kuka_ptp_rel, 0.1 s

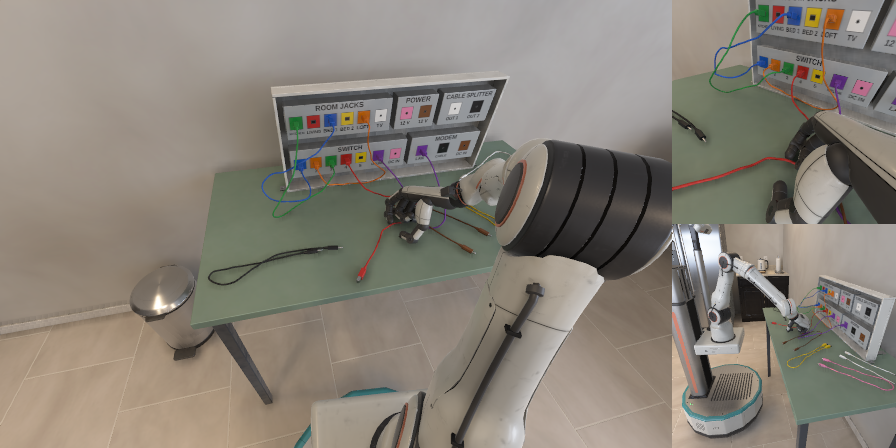R joints 30 17 108 34 71 -90, 569 -77 2, -16 44 -88, 94 33 0, 24, tips 23 35 155, 24 98 156, 9 61 105, -14 57 94, -31 56 84. Torso joints 313. Base. Camera 23 148 583, 71 -7 -70, -10 -100 0

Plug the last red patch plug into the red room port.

PTP_REL {A1 -0.42, A2 0.22, A3 -1.20, A4 -0.44, A5 0.39, A6 1.00}
GRIP(23.5)
